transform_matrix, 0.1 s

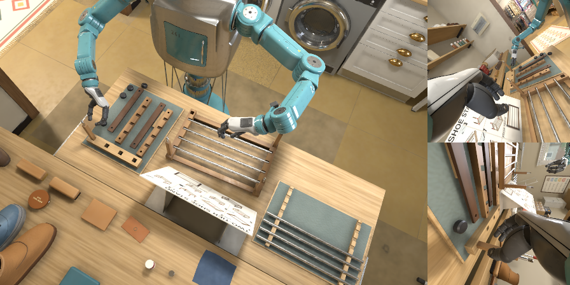R 571 -218 101, 76 -7 -65, 12 99 3, 28, tips 15 25 124, 21 68 125, 4 68 125. L 490 340 282, 10 -28 -95, -33 90 -30, 19, tips 15 -30 124, 21 -64 125, 4 -64 125. Base. Camera 993 442 1271, -41 -12 -90, -39 92 5
right matrix: -0.644 0.118 0.756 0.571 0.097 0.993 -0.072 -0.218 -0.759 0.027 -0.651 0.101; gripper: 0.028; thumb: 0.015 0.025 0.124; index: 0.021 0.068 0.125; middle: 0.004 0.068 0.125
left matrix: -0.939 -0.328 0.103 0.490 -0.344 0.896 -0.282 0.340 0.000 -0.300 -0.954 0.282; gripper: 0.019; thumb: 0.015 -0.030 0.124; index: 0.021 -0.064 0.125; middle: 0.004 -0.064 0.125
base: 0.000 0.000 0.000

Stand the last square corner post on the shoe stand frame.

right matrix: -0.613 0.081 0.786 0.577 0.053 0.997 -0.061 -0.210 -0.788 0.005 -0.616 0.095; index: 0.021 0.067 0.125
left matrix: -0.939 -0.328 0.104 0.490 -0.344 0.895 -0.282 0.340 0.000 -0.301 -0.954 0.282; thumb: 0.015 -0.029 0.124
